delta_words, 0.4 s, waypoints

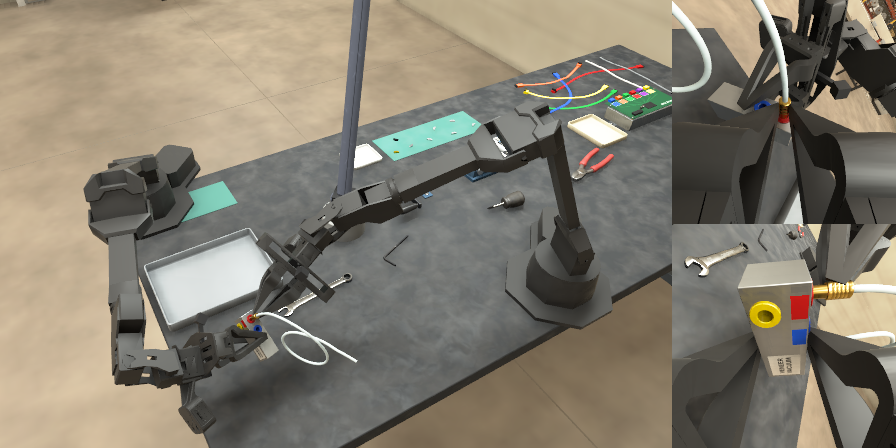R -132 751 541, 81 34 47, 52 -78 -34, 30. L -126 705 568, -64 46 -61, -72 -63 28, 8. Camera 863, 0 67 74, 100 0 0

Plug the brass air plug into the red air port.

R close 10 L tipaway 0 close 8
